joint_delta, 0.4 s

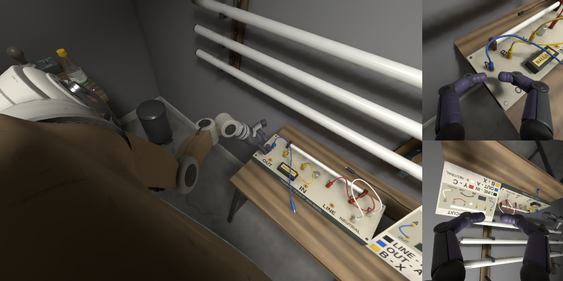R joints -17 65 22 139 -69 -22 5, 343 -350 1011, 58 27 -77, -42 91 0, 25, tips 0 -21 130, 0 21 131. L joints 21 -6 31 66 -47 -45 67, 543 212 840, 65 -45 -61, -58 -81 -2, 18, tips 0 17 130, 0 -17 131. Torso joints 587. Base. Head 46 53. Camera 67 52 1448, 42 44 -80, 72 -69 0

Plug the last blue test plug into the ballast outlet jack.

R500500500500500500500501i500500500 L479534392612410419423487t500493498i500511496
